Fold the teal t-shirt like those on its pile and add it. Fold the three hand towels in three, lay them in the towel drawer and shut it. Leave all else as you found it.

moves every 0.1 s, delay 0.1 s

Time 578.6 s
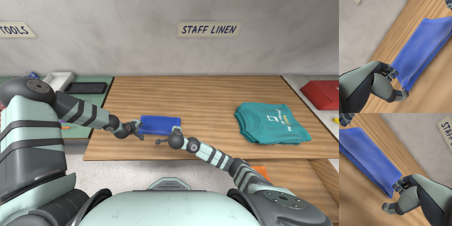C555 R508661320500600500516500599044t513511605i518567605m503568605r489568602e575634270 L454661330500600500485500401044t513489604i518433605m503432605r489432602e414552298 E500555

hold
hold
R501500505500499500500t500497500i500503500m500503500r500503500 L502500503t500503500i500497500m500498500r500497500
R502502512t500499500i500502500m500501500r500501500 L503501508500499500500t500501500i500499500m500499500r500499500
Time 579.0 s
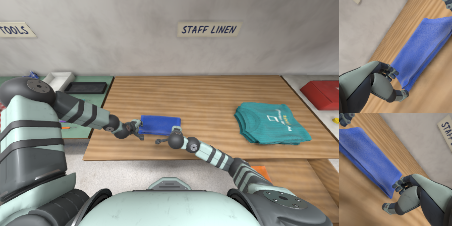C555 R508661321500600500515500599045t513511605i518568605m503568605r489569602e575634270 L455661331500600500485500401045t513489604i518432605m503432605r489431602e415552299 E500555

R502502515500499500500t500496500i500505500m500504500r500504500 L504502511500498500500t500504500i500496500m500496500r500496500
R502502515500498500500t500499500i500501500m500501500r500501500 L504502511500498500500t500501500i500499500m500499500r500499500
R502502514t500496500i500504500m500504500r500504500 L504502510500498500500t500504500i500496500m500496500r500496500
R502502514501498500500t500498500i500501500m500502500r500502500 L503501510t500501500i500499500m500499500r500499500
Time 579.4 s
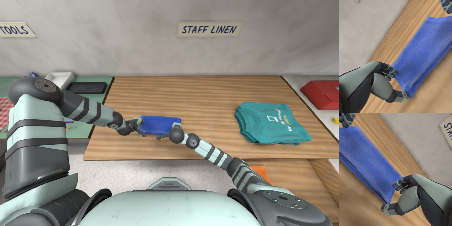C555 R509662328500600500513500599051t513508605i518571605m503571605r489571602e573634270 L456663335500600499487499401050t512492604i518429606m503429605r489429602e418553300 E500555

R502501514501498500500t500495500i500504500m500505500r500505500 L503501511501498500500t500505500i500496500m500496500r500496500
R503501515t500498500i500501500m500501500r500502500 L504501511t500502500i500499500m500499500r500499500
R502502515500499500500t500495500i500504500m500504500r500504500 L504502510500498500500t500505500i500496500m500496500r500496500
R502502515500498500500t500498500i500502500m500502500r500502500 L503502510t500501500i500498500m501498500r500499500
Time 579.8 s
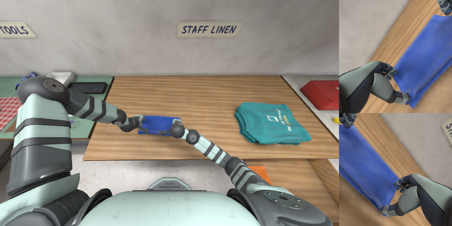C555 R510663334500600500511500599057t513504605i518574605m503574606r489575602e572634271 L457663340500600500489500401056t512495604i518427606m503426605r489426602e420554302 E500555

R502502514t500495500i500505500m500505500r500505500 L503502511500498500500t500504500i500495500m501495500r500495500
R502502514500498500500t500498500i500502500m500502500r500502500 L504501511t500502500i500498500m500498500r500498500
R502501514t500495500i500505500m500505500r500504500 L504501510500499500500t500505500i500496500m500496500r500495500
R502502514501498500500t500493500i500506500m500507500r500507500 L503502509500498500500t500507500i500494500m500494500r500493500
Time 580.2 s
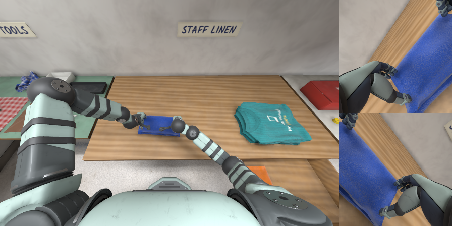C555 R510664340500600500508500600066t513500605i518578606m503578606r489579602e570634272 L459664345500600500492500400064t512499605i518422606m503422605r489422603e423555303 E500555

R502507508i500506500 L502508506t500507500i500493500m500493500r500493500
R501513502 L501513501
R500516499 L500515499
R500514499 L500514499m500499500
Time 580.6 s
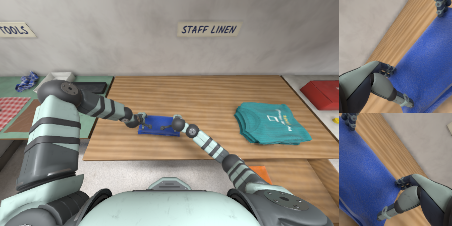C555 R510668344500600500507500600079t513493604i518585606m503585606r489586602e570633273 L459669347500600499494499400079t512506604i518415606m503416605r489415603e425559304 E500555

R501510499 L500511499e499511501
R501506499 L500506499
R500504499 L500504499
R500504499 L500504499
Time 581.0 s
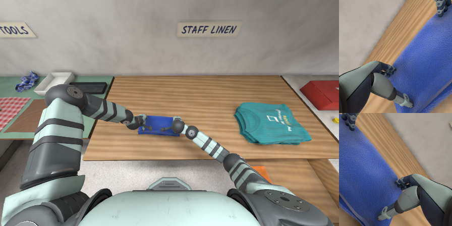C555 R511673344500600501507499600079t513493604i518585606m503585606r489586602e571632274 L459673347500600500494500400079t512506604i518415606m503415605r489415603e425563305 E500555

R500504499 L500504499
R500505499 L500505499
Rm501500500 Lt501500500i500500499
R500503499499500500500 Lr501500499
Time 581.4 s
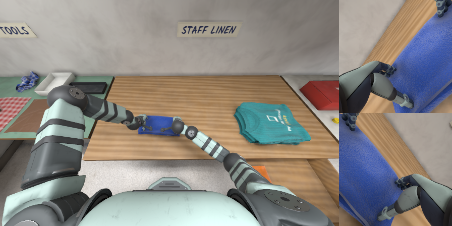C555 R510674344500600501507499600080t512493604i518585605m503585605r489586602e571632275 L459674348500600500494500400080t512507604i518415606m503415605r489415603e425565306 E500555

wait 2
Lt501498501
Ri499500499 Lm500499500r500499500
Rt501503500i500499500m500498500r500498500 Lt501496501i500503501m500502500r500502500
Rt501507502i500497501r500495500 Lt501493501i500506501r500506501
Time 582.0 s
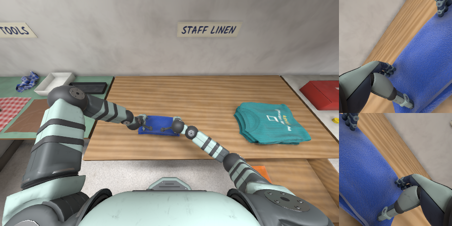C555 R510673344500600501507499600080t512493604i518585605m503585605r489586602e571632275 L459674348500600500494500400080t512507604i518414604m503415605r490414602e425565306 E500555

Rt501517502i500491502m500495500r500494500 Lt501487503i500510502m500504501r500507501
Rt501524502i499487502m500492500 Lt501482503i500512502m500505501r500506500
Rt501528500i499485502m500491500 Lt501478501i499514501m500506500r500504500
Rt501525498i500486501m500492501r500497500 Lt501471499i499516500m500508500
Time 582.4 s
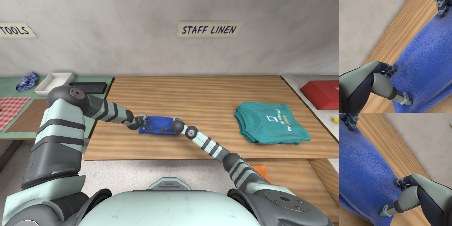C555 R510673345500600501507499600065t512503606i518580606m503581605r489581602e571632275 L459674348500600500494500400069t512501606i518420606m503419605r490420602e425565306 E500555

Rt501520496i500487499m500493500r500497500 Lt501474498i499515500m500507500r500502500
Rt502519493i500480496m500483499r500494500 Lt502480496i500513499m500507500r500505500
Rt501510495i500487497m500487498r500495500 Lt502477491i500522495m500518498r500507500
Rt500497500i500495499m500495500r500497500 Lt501488494i500518496r500509500
